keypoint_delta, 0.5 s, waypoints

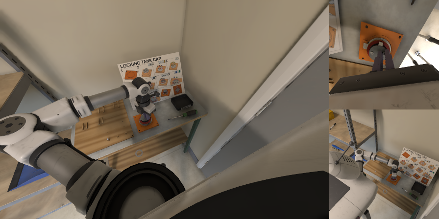R -104 524 387, 0 100 0, 81 0 -58, 8. Base. Camera 1389, 0 76 65, 100 0 0

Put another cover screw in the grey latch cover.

R500503500511500499490500500
